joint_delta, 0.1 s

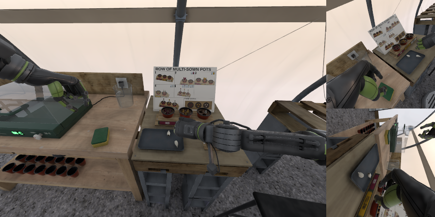R joints 90 49 -92 133 36 -54 3, 468 -69 91, 77 -10 -64, 13 99 0, 13, tips 15 27 124, 15 66 125, 6 44 74, -10 40 66, -21 39 59. L joints 93 76 -53 107 107 -89 22, 403 306 253, -10 -24 -97, -94 34 1, 12, tips 15 -28 124, 15 -66 125, 6 -43 75, -10 -40 66, -21 -39 60. Torso joints 340. Base. Camera 111 4 463, 81 5 -58, 6 -100 0

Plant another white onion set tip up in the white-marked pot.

R492511479501542586430501t500501500i500500500m500500500r500500500l500500500 L500500500500500500500501t500500500i499500500m500500500r500500500l501500500 B500500500
